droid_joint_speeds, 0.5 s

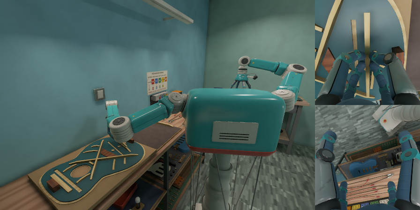R joints 104 64 -63 110 -61 103 164, 370 -195 346, 0 0 -100, 0 100 0, 126, tips 0 -73 123, 72 0 123, 0 72 123, -72 0 123. L joints -57 51 61 110 -103 98 -20, 49 668 89, 0 0 -100, 99 13 0, 12, tips 0 12 124, 13 0 124, 0 -13 124, -13 0 123. Torso joints 466. Base. Camera -768 257 556, 95 14 -28, 14 -99 -2

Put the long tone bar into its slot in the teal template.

[0.00, 0.00, 0.00, 0.00, 0.00, 0.00, 0.00, 0.00, 0.000, 0.000, 0.000, 0.000, 0.000, 0.000, 0.000, 0.000, 0.000, 0.000, 0.000, 0.000, -0.07, -0.12, 0.00, -0.05, -0.04, -0.07, -0.23, 1.00, 0.000, 0.000, 0.000, 0.000, 0.000, 0.000, 0.000, 0.000, 0.000, 0.000, 0.000, 0.000, 0.000, 0.000, 0.000, 0.000]
